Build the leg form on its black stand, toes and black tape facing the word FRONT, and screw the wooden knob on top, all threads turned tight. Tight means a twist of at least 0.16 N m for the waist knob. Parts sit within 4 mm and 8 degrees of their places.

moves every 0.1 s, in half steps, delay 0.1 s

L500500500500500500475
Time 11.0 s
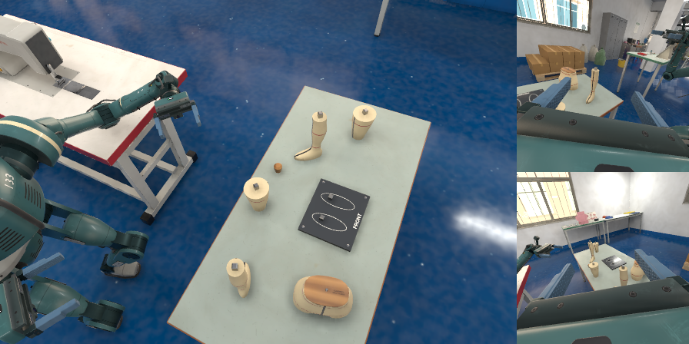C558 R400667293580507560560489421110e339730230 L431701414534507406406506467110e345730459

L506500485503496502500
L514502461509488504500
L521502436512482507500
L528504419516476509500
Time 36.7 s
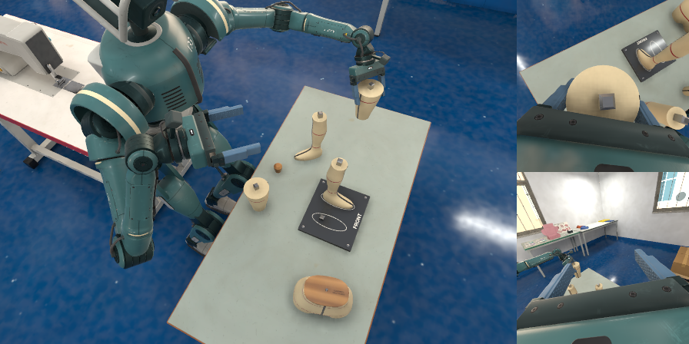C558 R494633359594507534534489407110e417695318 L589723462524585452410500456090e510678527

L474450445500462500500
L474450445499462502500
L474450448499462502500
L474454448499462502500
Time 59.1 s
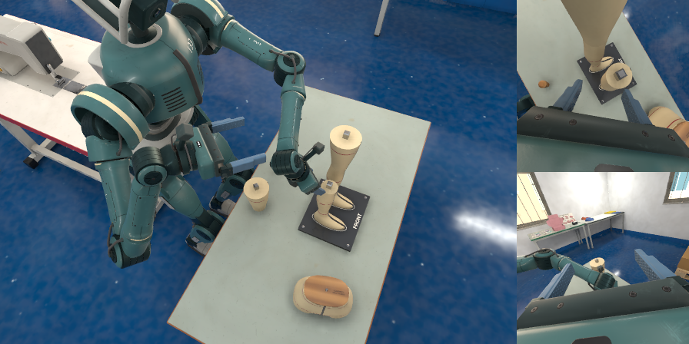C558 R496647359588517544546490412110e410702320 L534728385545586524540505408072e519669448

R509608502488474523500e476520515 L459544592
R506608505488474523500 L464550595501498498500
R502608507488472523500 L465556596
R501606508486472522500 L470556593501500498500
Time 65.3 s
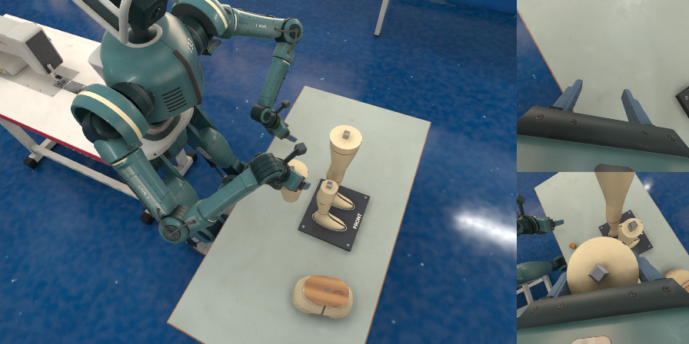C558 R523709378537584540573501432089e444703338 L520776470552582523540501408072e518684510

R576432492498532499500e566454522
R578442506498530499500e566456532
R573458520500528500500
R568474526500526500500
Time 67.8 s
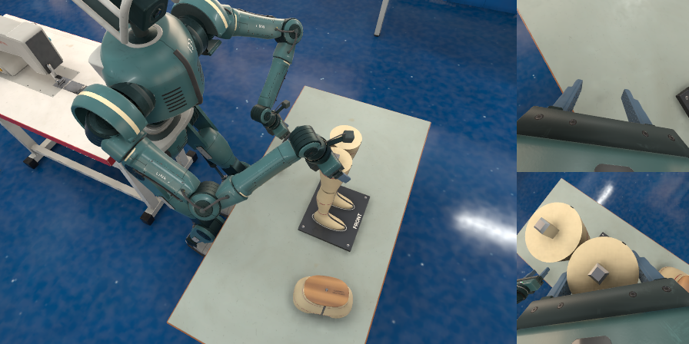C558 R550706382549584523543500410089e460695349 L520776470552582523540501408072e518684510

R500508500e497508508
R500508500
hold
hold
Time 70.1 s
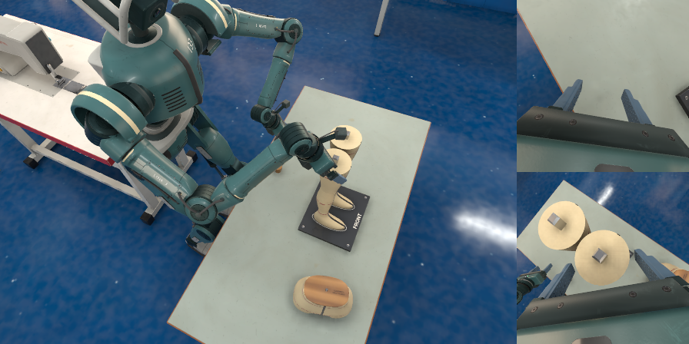C558 R542696378550584522542499409109e458694345 L520776470552582523540501408072e518684510

R462482451502510501500e470494453
R462510434503514500500
R462532421502520497500
R466552415501522496500
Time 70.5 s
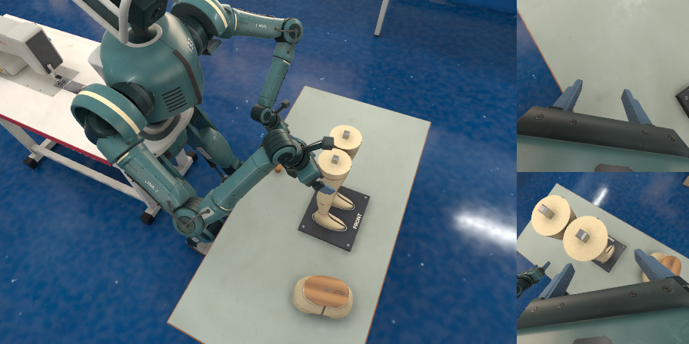C558 R534697365553583518532500405109e448696335 L520776470552582523540501408072e518684510

R470560413501522496500
R473566412501522498500
R476564412500524497500e434532485
R476564412501524496500
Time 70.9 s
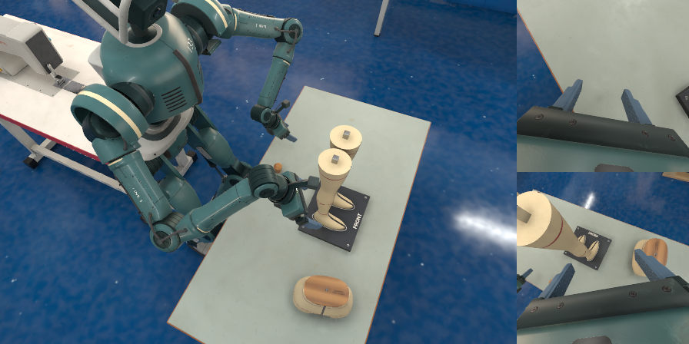C558 R529710346557581509516500401109e433703330 L520776470552582523540501408072e518684510

R477566410501524496500
R480564410501524496500
R483562412500522497500
R484564411500522497500
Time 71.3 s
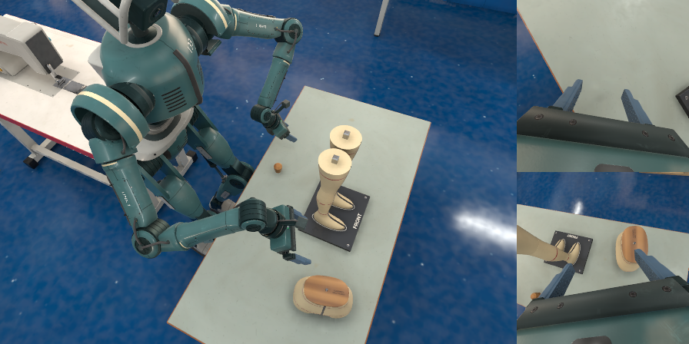C558 R525724327560580500499501400109e421707328 L520776470552582523540501408072e518684510

R489564414498522496500
R498562426498518496500
R506556445500514497500
R514548468e512510517
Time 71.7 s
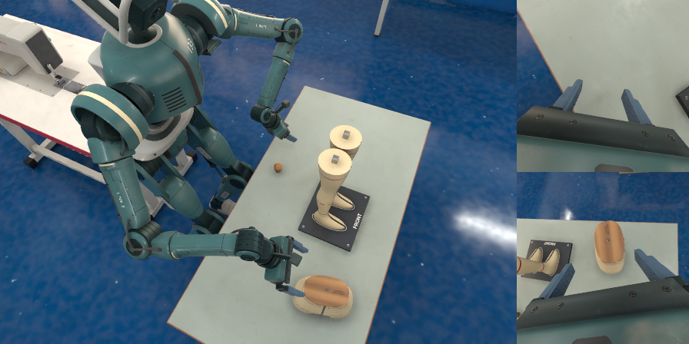C558 R524737311562578492486500401109e418708328 L520776470552582523540501408072e518684510

R518534486e518508516
R512516497
R506504499
hold
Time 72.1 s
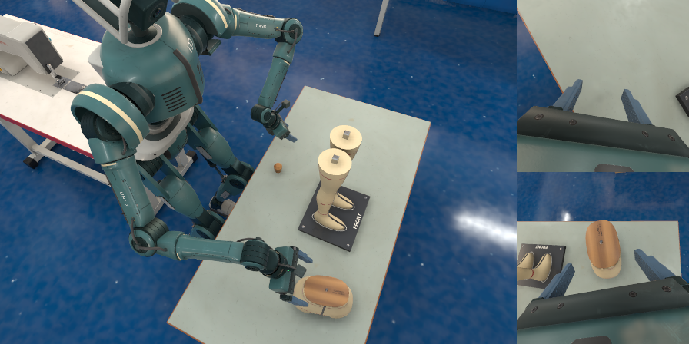C558 R527741309562578491485500401109e420709330 L520776470552582523540501408072e518684510

R500500500500502500500
hold
hold
R518520499
R536542495498500499500
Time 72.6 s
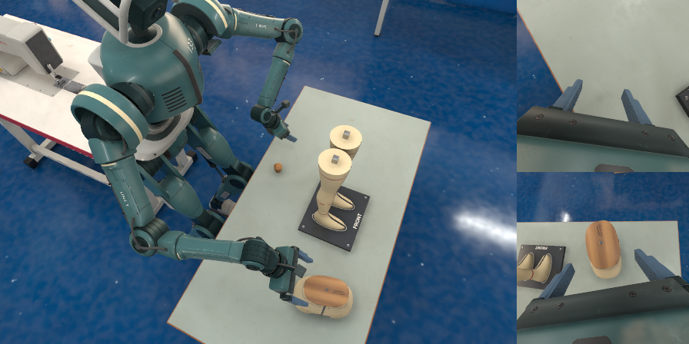C558 R527742309562578490484500401109e421709331 L520776470552582523540501408072e518684510

R550560493
R554564491
R550562493
R542552494
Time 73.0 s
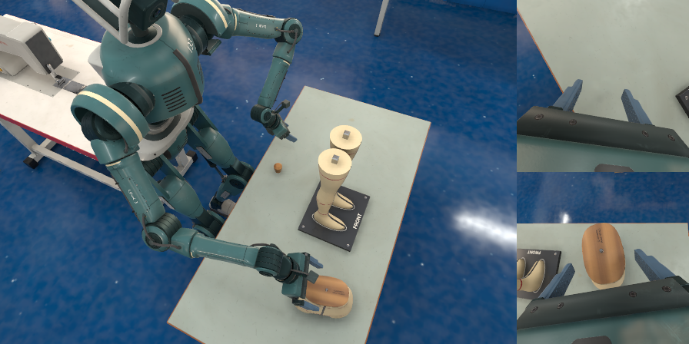C558 R538754308562578490484500401109e433708335 L520776470552582523540501408072e518684510

R532538494
R522526494
R510514497
R503504500
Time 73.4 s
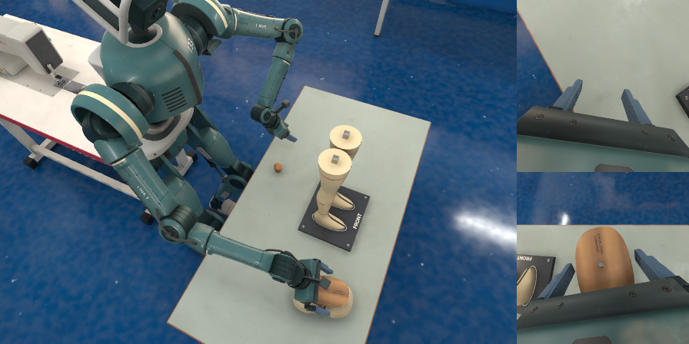C558 R543762307562578490484500401109e440705338 L520776470552582523540501408072e518684510

hold
R500500500500500500460
R500500500500500500460
R500500500500500500460
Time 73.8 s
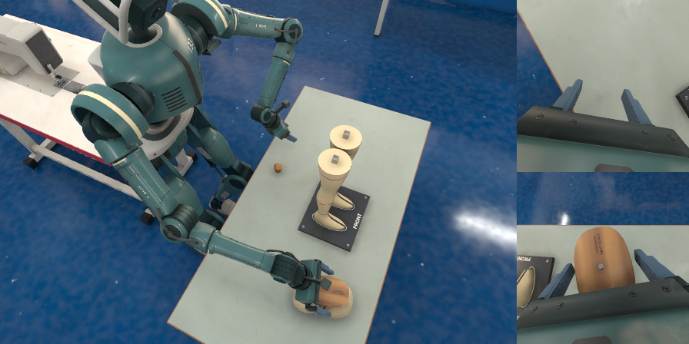C558 R544762307562578490484499401100e440705338 L520776470552582523540501408072e518684510

R500500500500500500460
R500500500500500500460
R500500500500500500490
R500500500500500500490
R500500500500500500490
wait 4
R500496500 L500496500
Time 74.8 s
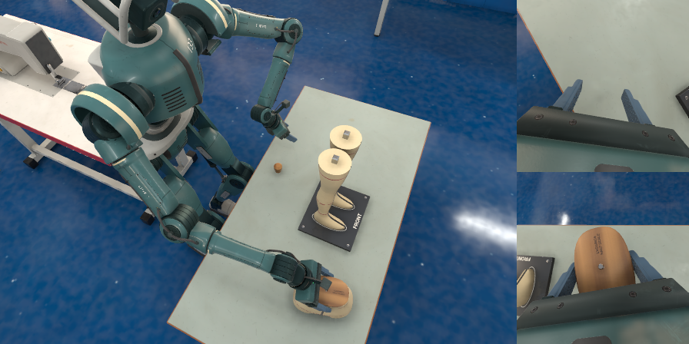C558 R544762307562578490484499401088e440705338 L520776470552582523540501408072e518684510

R500484500e499486502 L500484500e500484500
R500466500e500468503 L500468500e500468500
R503444500e498456499 L500454500e500456500
R502434501e494458495 L500448500e500454503
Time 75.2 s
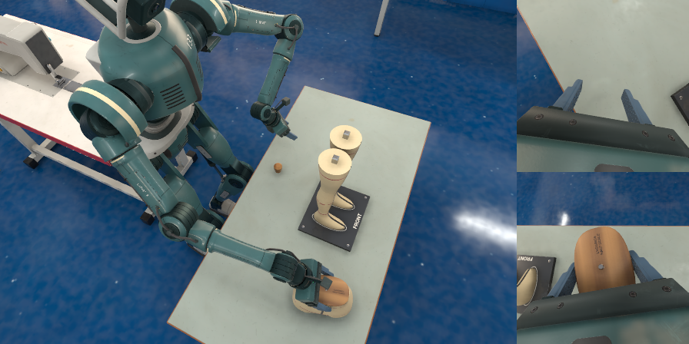C558 R544756307562578490484499401088e440700338 L520770470552582523540501408072e518678510

R500440500e494460495 L500450500e500454503
R500450500e497460498 L499458502e499460502
R500454500e498460499 L499462502e500460500
R500456500e498460499 L500462500e500460500
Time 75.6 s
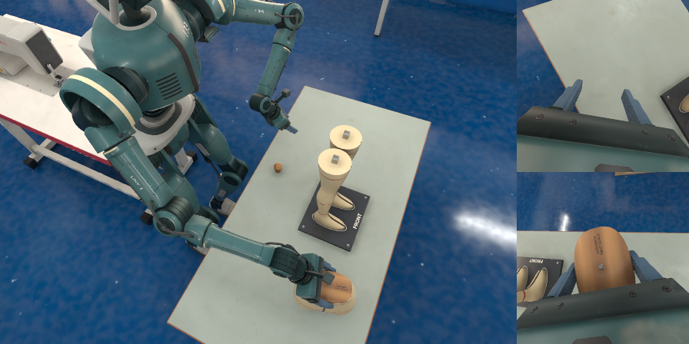C558 R544746307562578490484499401088e440691338 L520760470552582523540501408072e518669511

R500456500e498460499 L500462500e500460500
R499460502e499460502 L498464499e500462497
R499470502e500464503 L499476502e499470494
R499488502501500498500
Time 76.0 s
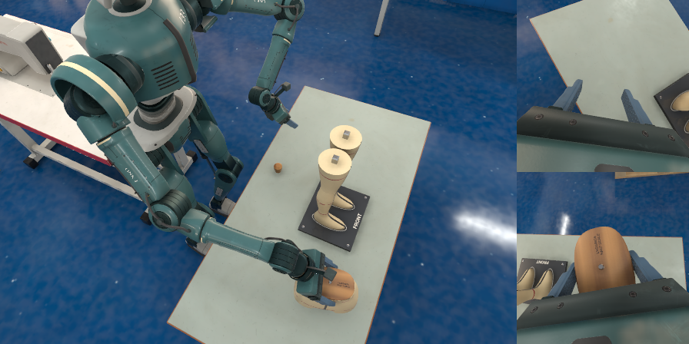C558 R544739307562578490484499401088e440683338 L520753470552582523540501408072e518661510

hold
hold
hold
hold
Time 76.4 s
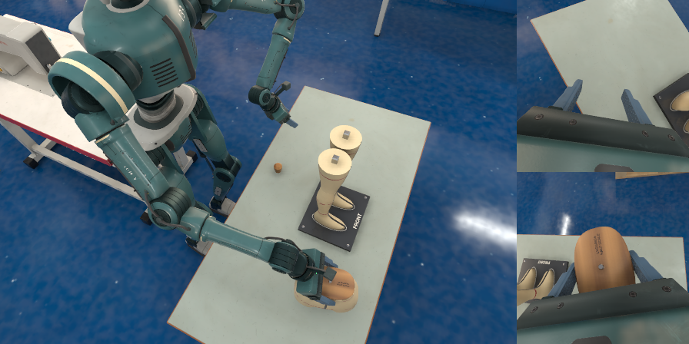C558 R544739307562578490484500401088e440683338 L520753470552582523540501408072e518661510

R502466507500494500500
R507438518500488500500
R514410525498484499500
R513404530498480499500
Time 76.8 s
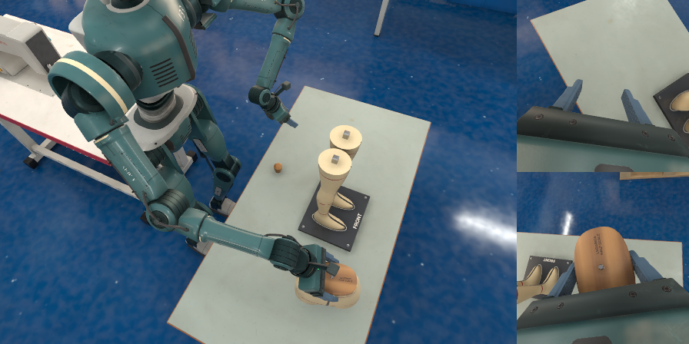C558 R545729310562578494491500400088e439681336 L520753470552582523540501408072e518661510

R513396532500478497500
R512394537501476498500
R513392540501476498500
R514394541498476499500e523470492
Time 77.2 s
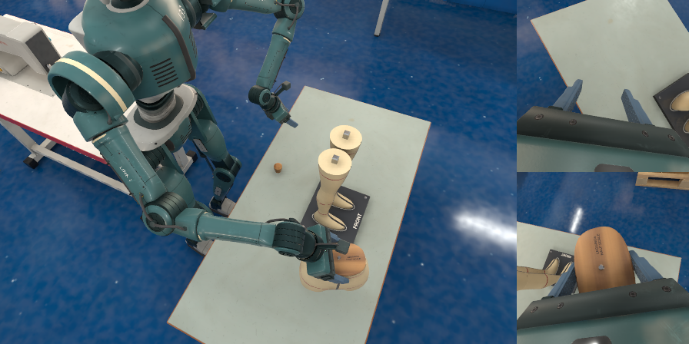C558 R548708317562578505508500400088e441676331 L520753470552582523540501408072e518661510

R515392544498476499500
R515394546501474498500 L498500499
R513396550501474498500
R510398553500472497500
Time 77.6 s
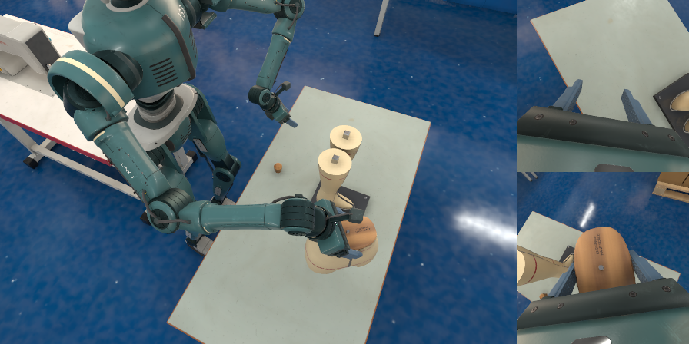C558 R551687327560578516526500403088e448668330 L520753470552582523540501408072e518661510

R511400556500472497500
R510402560501472498500
R510406567500470500500e542456517
R509414572498468499500
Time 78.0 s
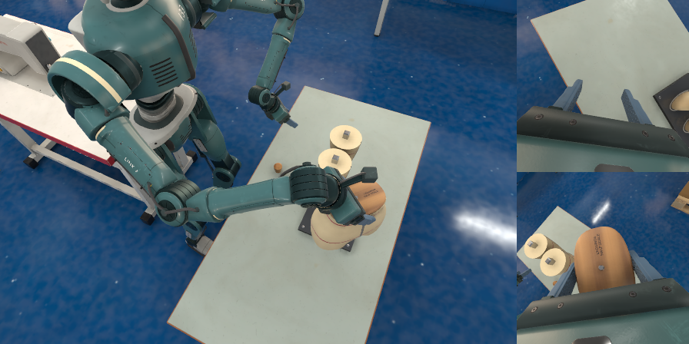C558 R553667339555578528546500411088e456658331 L520753470552582523540501408072e518661510

R507420580500466497500
R504430588501468498500
R501446596500466500500
R500458603500464500500
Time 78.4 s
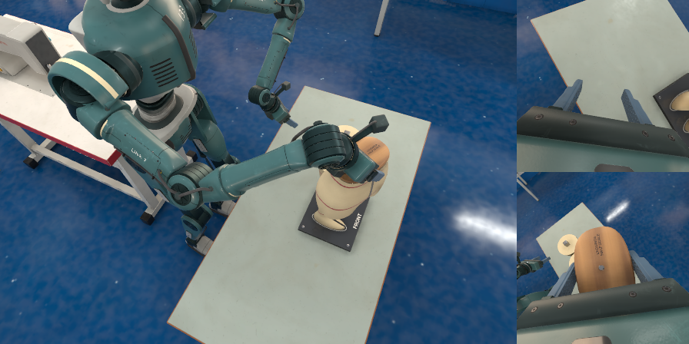C558 R554653357547578541566500425088e464649337 L520753470552582523540501408072e518661510

R498470609500464500500
R497478610501466498500
R496484605501466498500e527492550
R496492595500470500500
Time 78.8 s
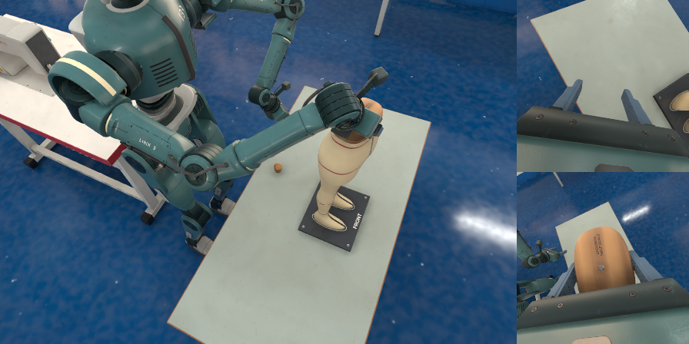C558 R553649380535578552583500445088e470645347 L520753470552582523540501408072e518661510

R497504578500476500500
R497514558500482500500
R497526530500490500500
R498528513501496498500
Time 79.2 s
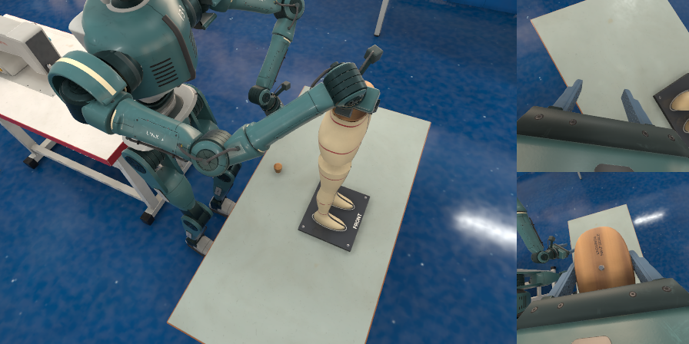C558 R553653394527578556590500457088e473646353 L520753470552582523540501408072e518661510

R497518500
R498504499500500500500
R498494499
hold
